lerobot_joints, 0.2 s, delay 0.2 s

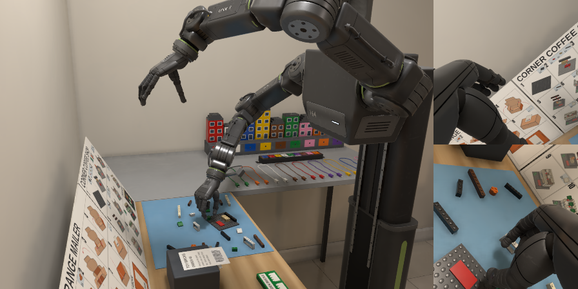R joints 28 57 -70 111 31 -37 35, 407 -169 843, -6 7 -100, 85 53 -1, 18, tips 13 17 104, 13 61 105, 6 37 62, -9 34 55, -18 33 50. L joints 124 12 -110 87 88 -69 76, 569 -22 1250, 0 0 -100, -100 0 0, 81, tips 13 10 103, 18 -89 104, 3 -90 105, -11 -90 102, -24 -88 86. Torso joints 834. Base. Camera 697 897 1412, -27 -92 -29, -96 27 1
{"right_j1.pos": 28.1, "right_j2.pos": 57.0, "right_j3.pos": -69.5, "right_j4.pos": 111.3, "right_j5.pos": 31.2, "right_j6.pos": -37.1, "right_j7.pos": 34.8, "right_grip.pos": 23, "right_thumb_x.pos": 12.8, "right_thumb_y.pos": 17.4, "right_thumb_z.pos": 104.1, "right_index_x.pos": 12.7, "right_index_y.pos": 60.5, "right_index_z.pos": 105.3, "right_middle_x.pos": 5.6, "right_middle_y.pos": 36.5, "right_middle_z.pos": 61.8, "right_ring_x.pos": -8.7, "right_ring_y.pos": 33.9, "right_ring_z.pos": 55.3, "right_little_x.pos": -18.2, "right_little_y.pos": 32.8, "right_little_z.pos": 49.9, "left_j1.pos": 123.7, "left_j2.pos": 12.1, "left_j3.pos": -110.2, "left_j4.pos": 87.0, "left_j5.pos": 87.7, "left_j6.pos": -69.0, "left_j7.pos": 75.9, "left_grip.pos": 100, "left_thumb_x.pos": 12.7, "left_thumb_y.pos": 10.4, "left_thumb_z.pos": 103.3, "left_index_x.pos": 17.7, "left_index_y.pos": -89.1, "left_index_z.pos": 104.2, "left_middle_x.pos": 3.3, "left_middle_y.pos": -89.6, "left_middle_z.pos": 105.2, "left_ring_x.pos": -10.5, "left_ring_y.pos": -90.1, "left_ring_z.pos": 102.1, "left_little_x.pos": -23.7, "left_little_y.pos": -87.9, "left_little_z.pos": 85.7, "t1.pos": 833.9, "forward.pos": 0.0, "left.pos": 0.0, "turn_left.pos": 0.0}

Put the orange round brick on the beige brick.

{"right_j1.pos": 46.5, "right_j2.pos": 44.3, "right_j3.pos": -83.3, "right_j4.pos": 97.1, "right_j5.pos": 56.7, "right_j6.pos": -33.5, "right_j7.pos": 0.9, "right_grip.pos": 24, "right_thumb_x.pos": 12.8, "right_thumb_y.pos": 16.6, "right_thumb_z.pos": 104.0, "right_index_x.pos": 12.9, "right_index_y.pos": 61.3, "right_index_z.pos": 105.1, "right_middle_x.pos": 5.6, "right_middle_y.pos": 36.5, "right_middle_z.pos": 61.9, "right_ring_x.pos": -8.7, "right_ring_y.pos": 33.9, "right_ring_z.pos": 55.3, "right_little_x.pos": -17.3, "right_little_y.pos": 32.9, "right_little_z.pos": 49.2, "left_j1.pos": 123.8, "left_j2.pos": 12.1, "left_j3.pos": -110.2, "left_j4.pos": 87.1, "left_j5.pos": 87.7, "left_j6.pos": -69.1, "left_j7.pos": 76.0, "left_grip.pos": 100, "left_thumb_x.pos": 12.7, "left_thumb_y.pos": 10.4, "left_thumb_z.pos": 103.3, "left_index_x.pos": 17.7, "left_index_y.pos": -89.1, "left_index_z.pos": 104.2, "left_middle_x.pos": 3.3, "left_middle_y.pos": -89.6, "left_middle_z.pos": 105.2, "left_ring_x.pos": -10.5, "left_ring_y.pos": -90.1, "left_ring_z.pos": 102.1, "left_little_x.pos": -23.7, "left_little_y.pos": -87.9, "left_little_z.pos": 85.7, "t1.pos": 833.6, "forward.pos": 0.2, "left.pos": 0.0, "turn_left.pos": 0.0}
